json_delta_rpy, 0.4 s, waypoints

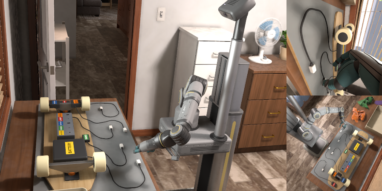R 397 333 87, 0 -71 -71, 100 0 0, 28, tips 12 12 104, 13 68 105, 5 36 62. Base. Camera 768 1495 842, -27 -88 -38, -96 26 8

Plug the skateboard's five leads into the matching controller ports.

{"arm": {"position": {"x": 3.8, "y": -6.9, "z": -37.2}, "rotation": {"roll": 0.0, "pitch": 0.0, "yaw": -0.5}, "grip": 0.22, "thumb": {"thumb_x": 0.8, "thumb_y": 7.5, "thumb_z": 0.0}, "index": {"index_x": 0.0, "index_y": -7.3, "index_z": 0.0}, "middle": {"middle_x": 0.0, "middle_y": 0.0, "middle_z": -0.7}}, "base": {"forward": 0.1, "left": -0.2, "turn_left": 0.0}}
